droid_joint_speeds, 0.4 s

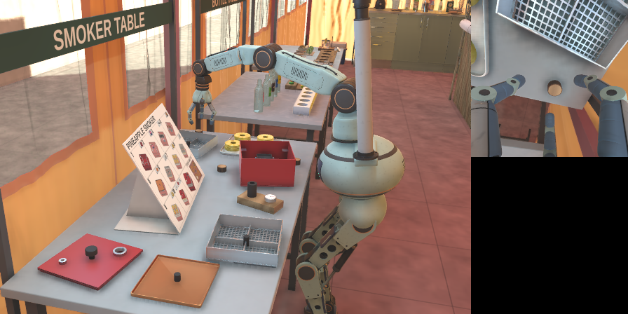R joints 20 60 43 3 68 -6, 637 -237 83, 3 -1 -100, 97 -25 3, 87, tips 0 -52 147, 45 26 147, -44 26 146. Torso joints 270. Base. Camera 6 1924 785, 19 -91 -37, -98 -22 2

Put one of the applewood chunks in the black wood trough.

[0.03, 0.35, -0.56, 0.00, 0.21, 0.03, 0.39, 0.000, 0.000, 0.000, 0.000, 0.000, 0.000, 0.000, 0.000, 0.000, 0.000, 0.000, 0.000, 0.000]
